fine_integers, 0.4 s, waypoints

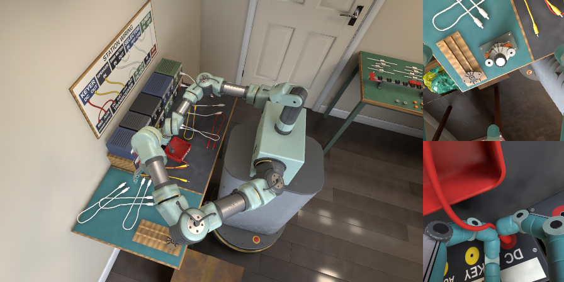R 619 -19 24, 49 -3 -87, 79 44 43, 1, tips 0 -4 132, 14 3 132, -8 3 131. L 457 283 310, 0 0 -100, 0 -100 0, 142, tips 0 82 147, 71 -41 147, -71 -41 147. Base. Camera 201 659 1190, 9 -55 -83, -97 -23 5
61852,-1945,2367,14226,22668,3369,126,0,-360,13200,1357,325,13207,-795,254,13127,45746,28251,31009,31395,17,-30,14210,0,8200,14657,7109,-4105,14653,-7109,-4104,14653,0,0,0

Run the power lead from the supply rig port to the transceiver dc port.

62247,-2007,2442,14117,22540,3449,2068,0,1857,11196,-1647,-959,10308,1710,-936,10428,45784,28246,30992,31398,18,-37,14210,0,8202,14656,7109,-4105,14653,-7109,-4104,14653,-16,11,0
